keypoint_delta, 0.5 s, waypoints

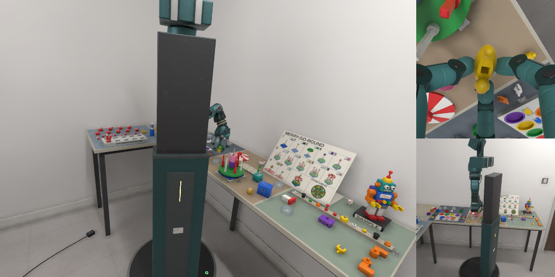R 109 455 1180, -6 99 10, -82 -11 57, 20, tips 0 -21 152, 16 10 152, -13 8 150. Base. Camera 1391, 3 32 95, 100 -9 0

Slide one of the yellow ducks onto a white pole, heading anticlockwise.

R603425449485498507511501490t500509496i495491496m501497499 B500500500
